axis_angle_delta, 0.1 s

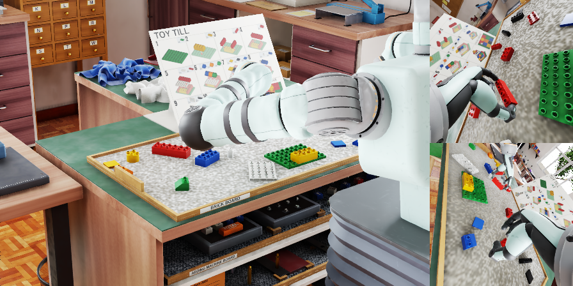R 442 -243 96, 1 1 -100, 71 70 1, 18, tips 13 18 90, 14 61 92, 5 37 63. L 552 17 53, 0 1 -100, -76 65 1, 38, tips 14 -7 99, 13 -78 101, 5 -37 54. Camera -786 1135 723, 75 -55 -37, -59 -81 1

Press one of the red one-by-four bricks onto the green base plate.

right position: 0.0 0.0 0.0; gripper: 1.8; thumb: 0.0 0.0 0.0; index: 0.0 0.0 0.0; middle: 0.0 0.0 0.0
left position: -4.4 -3.4 0.5; rotation: -0.03 0.02 1.00 15.1; gripper: 2.3; thumb: -0.1 -0.5 0.0; index: 0.0 1.0 0.0; middle: 0.0 0.0 -0.1
